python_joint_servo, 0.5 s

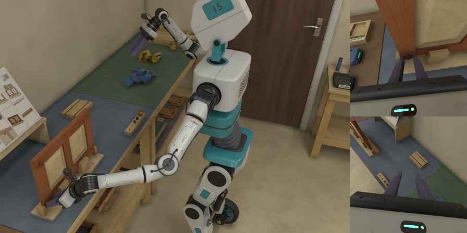R joints 74 27 -29 91 -111 99 -1, 596 -130 380, 47 48 -74, 72 -70 1, 44. L joints 11 56 19 52 -100 53 -48, 515 723 69, 76 5 -64, 7 -100 0, 28. Torso joints 380. Base. Camera -330 1467 1194, 32 -77 -56, -92 -40 2
right.servo_j([1.290, 0.480, -0.508, 1.582, -1.944, 1.732, -0.024])
right.gripper.move(0.044)
left.servo_j([0.187, 0.981, 0.337, 0.914, -1.741, 0.929, -0.846])
left.gripper.move(0.028)
torso.move(0.380)
base.move(0.000, 0.000, 0.000)

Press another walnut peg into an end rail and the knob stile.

right.servo_j([1.288, 0.480, -0.508, 1.583, -1.944, 1.731, -0.024])
left.servo_j([0.052, 0.996, 0.463, 1.036, -1.753, 0.991, -0.753])
